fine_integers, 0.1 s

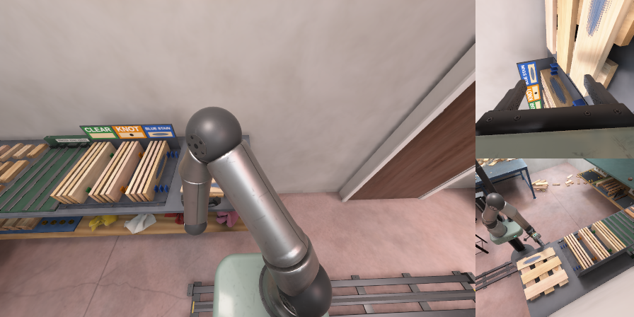R 414 339 127, 90 26 -34, -32 -10 -94, 97. Base. Camera 11 147 739, 67 -2 -74, -3 -100 0
41370,33867,12714,-16150,12016,-8543,9651,0,0,0

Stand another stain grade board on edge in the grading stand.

39648,32074,11930,-14782,12888,-9787,9651,2,10,0
